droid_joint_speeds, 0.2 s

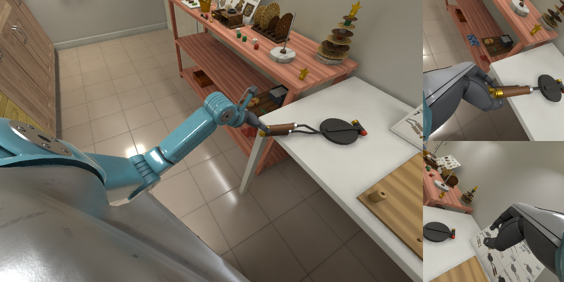R joints 51 24 -8 111 30 -80 8, 624 -241 290, 49 11 -87, 84 19 50, 12, tips 15 28 124, 15 67 126, 6 44 74. L joints 25 17 -14 107 24 -73 99, 573 153 66, 37 -79 -50, -60 -61 52, 19, tips 15 -23 124, 15 -71 126, 6 -43 74. Torso joints 274. Base. Head 38 52. Camera 140 46 522, 48 38 -79, 62 -79 0

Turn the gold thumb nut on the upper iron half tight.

[0.00, 0.00, 0.00, 0.01, 0.00, -0.01, 0.00, 0.87, 0.000, 0.000, 0.000, 0.000, 0.000, 0.000, 0.000, 0.000, 0.000, 0.22, -0.05, 0.25, -0.37, 0.72, -0.36, 0.04, 0.81, 0.000, 0.000, 0.000, 0.000, 0.000, 0.000, 0.000, 0.000, 0.000, 0.000, 0.000, 0.000, 0.00, 0.00, 0.00]
